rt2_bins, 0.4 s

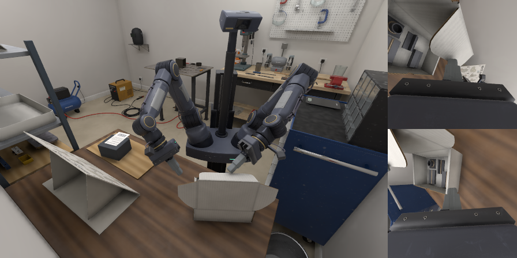R 509 -207 137, 22 59 -78, 22 -81 -55, 0. L 540 -15 201, 53 -69 -50, 30 -40 87, 0. Base. Camera 986 -113 640, -84 -7 -53, -9 100 1

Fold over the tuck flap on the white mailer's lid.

0 128 128 128 128 128 128 255 140 129 113 128 128 128 255 128 128 128
